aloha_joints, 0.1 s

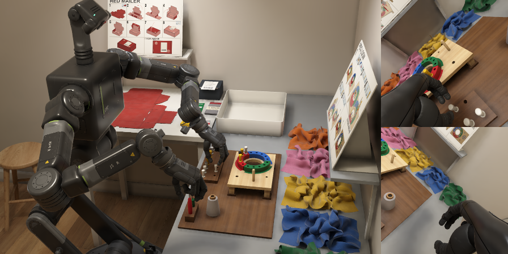R joints 34 67 -22 114 64 -75 22, 456 -351 210, 0 0 -100, 98 18 0, 30, tips 15 24 124, 23 69 126, 6 69 125, -10 40 66, -21 39 59. L joints 65 35 -87 113 30 -76 76, 452 77 74, 0 1 -100, -99 13 0, 22, tips 15 -29 124, 24 -66 126, 7 -65 126, -10 -41 66, -22 -39 59. Torso joints 332. Base. Camera 767 -1459 1039, -23 86 -46, 97 23 -5
[1.142, 0.618, -1.526, 1.972, 0.524, -1.324, 1.323, 0.22, 0.015, -0.029, 0.124, 0.024, -0.066, 0.126, 0.007, -0.065, 0.126, -0.010, -0.041, 0.066, -0.022, -0.039, 0.059, 0.595, 1.176, -0.389, 1.993, 1.109, -1.302, 0.379, 0.31, 0.015, 0.024, 0.124, 0.023, 0.069, 0.126, 0.006, 0.069, 0.125, -0.010, 0.040, 0.066, -0.021, 0.039, 0.059, 0.332, 0.000, 0.000, 0.000]

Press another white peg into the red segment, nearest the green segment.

[1.141, 0.617, -1.526, 1.970, 0.523, -1.323, 1.323, 0.22, 0.015, -0.029, 0.124, 0.024, -0.066, 0.126, 0.007, -0.065, 0.126, -0.010, -0.041, 0.066, -0.021, -0.039, 0.059, 0.595, 1.176, -0.389, 1.994, 1.109, -1.302, 0.379, 0.31, 0.015, 0.024, 0.124, 0.023, 0.069, 0.126, 0.006, 0.069, 0.125, -0.010, 0.040, 0.066, -0.022, 0.039, 0.059, 0.332, 0.000, 0.000, 0.000]
